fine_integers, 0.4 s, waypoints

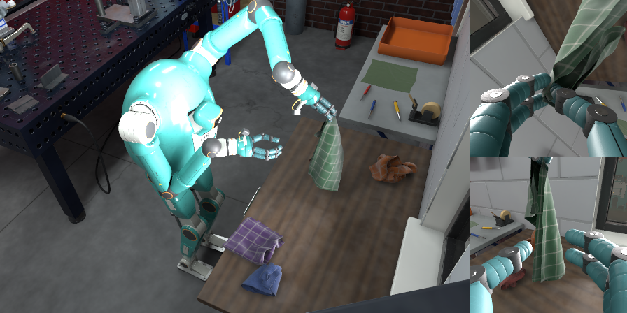R 444 -35 1075, 86 50 -7, 50 -87 0, 35, tips 0 -27 145, 12 26 147, -12 26 147. L 599 66 1183, 68 21 -71, -68 56 -48, 0, tips 0 5 147, 12 -6 148, -12 -6 147. Base. Camera 805 -1054 2078, -33 63 -70, 90 42 -4
44363,-3537,107516,-19961,-5413,-18698,3525,0,-2672,14538,1152,2564,14676,-1151,2562,14679,59860,6562,118257,-11850,20473,-2211,0,0,518,14658,1151,-583,14819,-1152,-577,14701,0,0,0

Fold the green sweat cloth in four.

44368,-3547,107518,-19961,-5413,-18697,3547,0,-2640,14533,1151,2600,14670,-1152,2598,14674,59862,6557,118265,-11852,20472,-2212,0,0,-945,13953,1152,702,14189,-1152,384,14273,6,-2,0
